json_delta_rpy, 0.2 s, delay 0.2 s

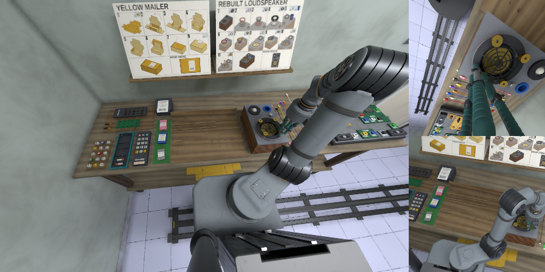R 375 -303 992, 0 1 -100, 34 94 1, 22. Base. Camera 8 162 1613, 52 -5 -85, -10 -100 0

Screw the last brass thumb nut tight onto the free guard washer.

{"arm": {"grip": 0.11}}
